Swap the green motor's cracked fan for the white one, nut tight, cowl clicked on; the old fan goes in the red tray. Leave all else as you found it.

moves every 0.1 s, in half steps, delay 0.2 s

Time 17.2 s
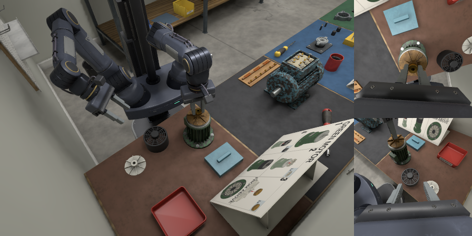C552 R436654370562578490484500401055e374605450 L502665378500600500403500476025e467624446

R501498504
hold
R501498504
R501498504
hold
hold
L501498502500500500500
hold
R501498502
hold
L501498502500500500500
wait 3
L501496502500508500510
L499496503500520500500
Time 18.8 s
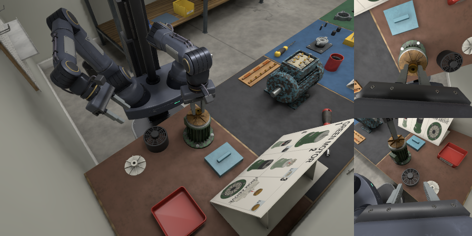C552 R436654370562578490484500401055e374605450 L502665378500600500403500475025e467624446

L499496503500556500500
L499496503500592500500
L501496504500610500500
L503498503498612501500e517486511
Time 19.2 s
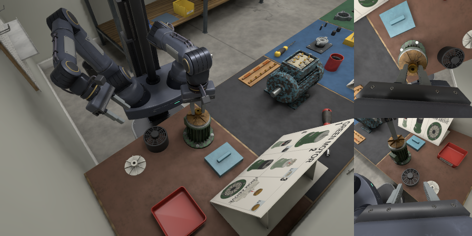C552 R436654370562578490484500401055e374605450 L501664378500600500400500503035e469622448

L503500501498614501500
L501500502500612500500
L501498504500612500500
L501498504500612500500
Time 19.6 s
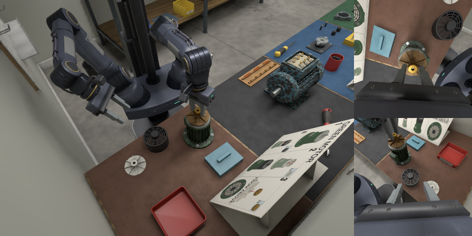C552 R436654370562578490484500401055e374605450 L501664378500600500427500568035e472619449

L501498504500612500500e518488509
L501498502500614500500
L501500502500612500500
L501500502500616500500
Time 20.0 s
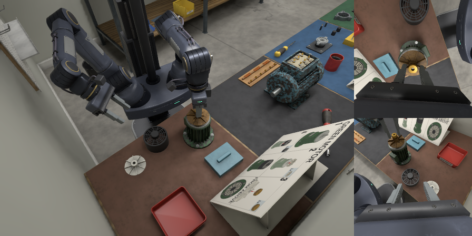C552 R436654370562578490484500401055e374605450 L501664378500600500510500600035e478616452

L501498504500614500500e522492507
L501498504500614500500
L501498502500612500500
L501498502501612502500
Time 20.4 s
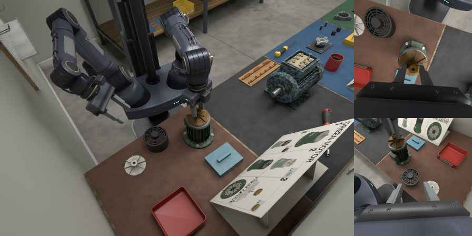C552 R436654370562578490484500401055e374605450 L501664378500600500574500568035e482614454

L501500504501614502500
L501500504500614500500e521496505
L501498502498614501500
L501498502500612500500
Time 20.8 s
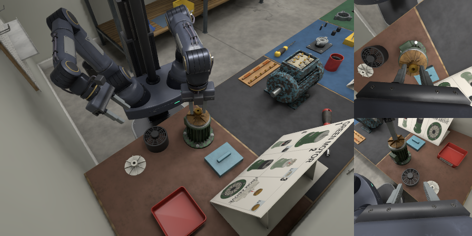C552 R436654370562578490484500401055e374605450 L502664378500600500598500482035e489612455

L501498504500612500500
L499500503500614500500e518498504
L501498502498614501500
L501498502498614501500
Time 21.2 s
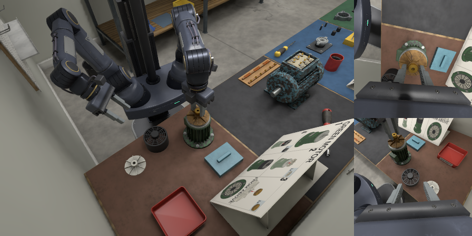C552 R436654370562578490484500401055e374605450 L501664378500600500554500416035e494612456

L501498504500612500500
L501500502500614500500
L501500502500614500500e517502500
L501498502500612500500
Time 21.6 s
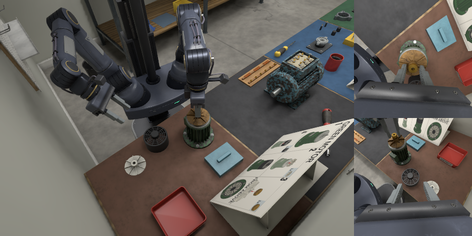C552 R436654370562578490484500401055e374605450 L502664378500600500485500401035e498611456

L499498503500614500500
L501498502498606501482
L501500504498572501500
L501500504500530500500
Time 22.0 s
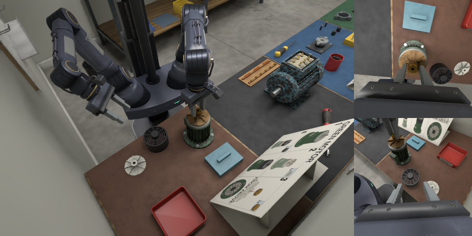C552 R436654370562578490484500401055e374605450 L501664378500600500412500452035e503612456

L501498502500466500500
L499498503500414500500e478500497
L499498503500390500500
L501498502500386500500
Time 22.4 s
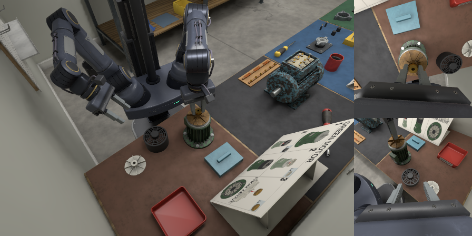C552 R436654370562578490484500401055e374605450 L502665378500600500410500456025e502612456

L501496502500384500500
L501496502500386500490
L501496502500384500500e471498497
L501496502500384500500
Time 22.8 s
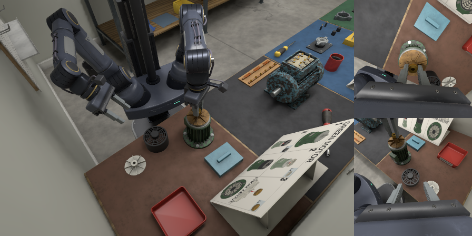C552 R436654370562578490484500401055e374605450 L502665378500600500463500407024e499612456

L501496502500384500500
L501496502500384500500
L499496503500382500500
L499496503500386500500e472506493
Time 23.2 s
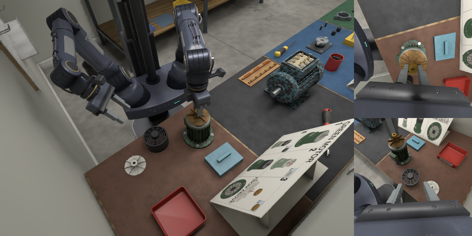C552 R436654370562578490484500401055e374605450 L502664378500600500553500415024e493611456

L499496504502384499500
L499494504502386499500
L499494504500386500500
L499494503500384500500
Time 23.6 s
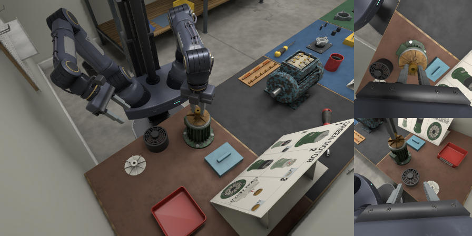C552 R436654370562578490484500401055e374605450 L502664378500600500598500483024e487612455

L499494503500382500500e471510489
L499494503500384500500
L499494503500384500500
L499494503500384500500
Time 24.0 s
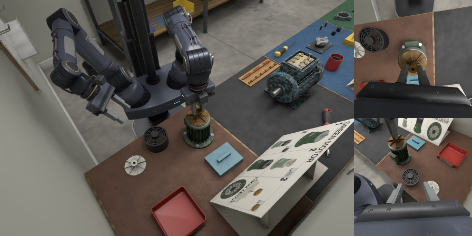C552 R436654370562578490484500401055e374605450 L502664378500600500579500561024e482614454

L499494503500386500500e474514488
L499494503500384500500
L499494503500386500500
L499492503500384500500
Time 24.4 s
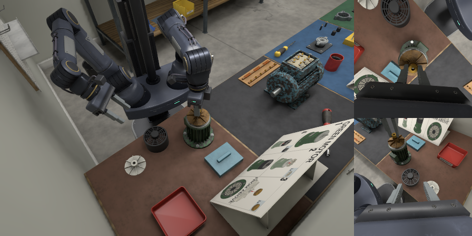C552 R436654370562578490484500401055e374605450 L502664378500600500517500599024e478616452

L499492503500384500500e478516485
L499492503500384500500e477518483
L499492503500384500500e479518484
L499492503500384500500e484518484
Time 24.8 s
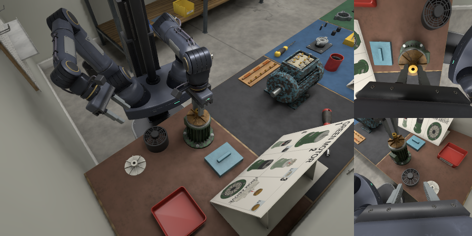C552 R436654370562578490484500401055e374605450 L502664378500600500438500579024e473618450

L499492503500384500500e486518486
L499492503500392500500e488516485
L499492503500432500500
L499492503500474500500
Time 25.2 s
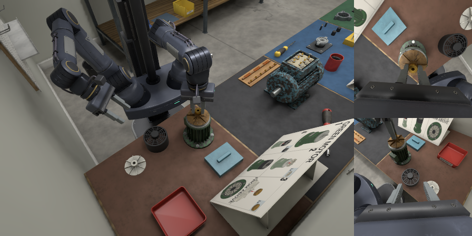C552 R436654370562578490484500401055e374605450 L502664378500600500400500507024e469622447

L499492503500496500500
hold
hold
L501498502500500500500
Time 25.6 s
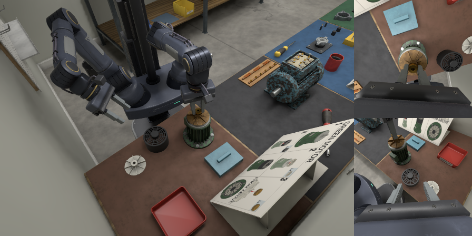C552 R436654370562578490484500401055e374605450 L502664378500600500403500476024e467623446

hold
hold
hold
L501498502500500500500
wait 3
L501498502500502500510
L501496502500508500500
L499492503500522500500
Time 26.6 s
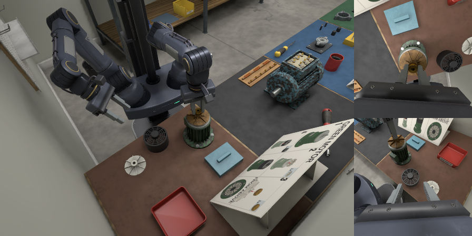C552 R436654370562578490484500401055e374605450 L502664378500600500403500475024e467623446

L499492503500556500500
L499492503500592500500
L503500503500612500500
L503500503500614500500e518486509
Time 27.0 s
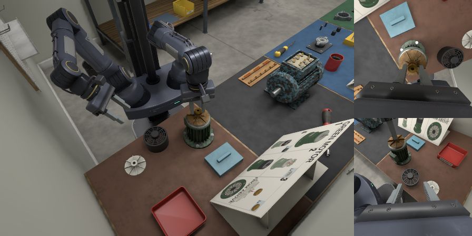C552 R436654370562578490484500401055e374605450 L501663378500600500400500502034e469621448

L503500503500612500500
L501500502500614500500
L501500502500614500500
L501498502500612500500e520488508
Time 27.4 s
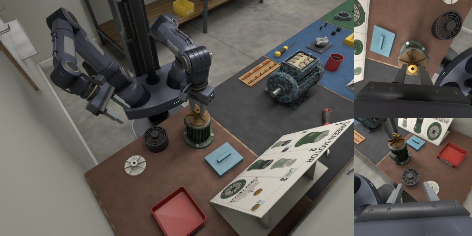C552 R436654370562578490484500401055e374605450 L501664378500600500434500575034e474618450

L501498504500614500500
L501500504500614500500
L501500504501612502500
L501498502501616502500e523494505
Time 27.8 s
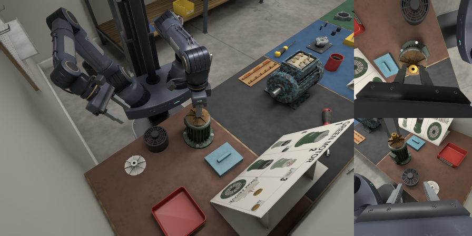C552 R436654370562578490484500401055e374604450 L501664378500600500510500600034e478615453

L501498502500614500500
L501500502500614500500
L501500504500612500500
L501498504498614501500
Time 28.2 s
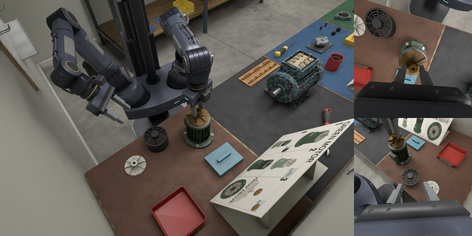C552 R436654370562578490484500401055e374605450 L501664378500600500580500560034e483613454

L501498502498614501500e521496505
L501498502500612500500
L501500502500614500500
L501498504500614500500
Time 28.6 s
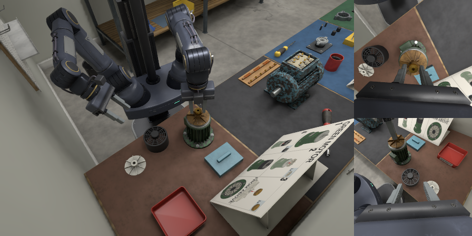C552 R436654370562578490484500401055e374605450 L502664378500600500598500482034e488612455

L501498504500614500500
L499500503500614500500e518498502
L501500502500614500500
L501500502500614500500
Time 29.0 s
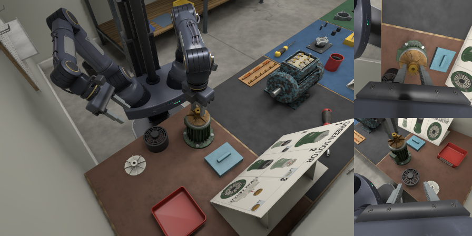C552 R436654370562578490484500401055e374605450 L501664378500600500554500416034e494611456

L501498502498612501500
L501498502498614501500
L501498504500614500500
L501500504500614500500e515502499
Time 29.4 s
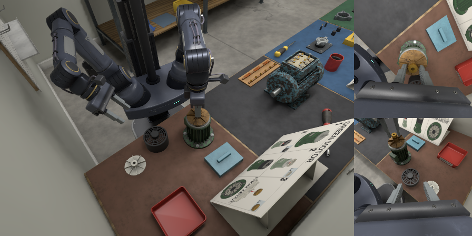C552 R436654370562578490484500401055e374605450 L501664378500600500485500401034e497611456

L501500502500614500500
L499500503500608500483
L501498502500576500500
L501498502498528501500
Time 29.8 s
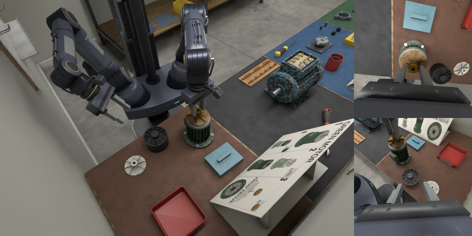C552 R436654370562578490484500401055e374605450 L501664378500600500412500453034e503612456

L501498502498464501500
L499498503500414500500
L499498503500390500500
L499498503500384500500e474498499
